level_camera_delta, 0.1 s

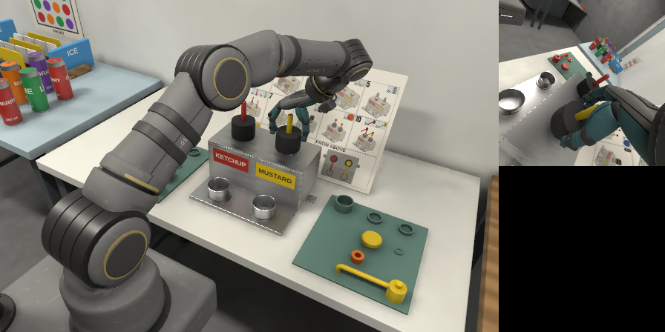R 101 454 731, 0 100 1, -88 0 48, 62, tips 13 2 105, 20 76 106, 5 77 106. Base. Camera 616, 1 60 80, 100 -2 0

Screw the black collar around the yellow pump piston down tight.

R500500498499494501501t500500500i500500500m500500500
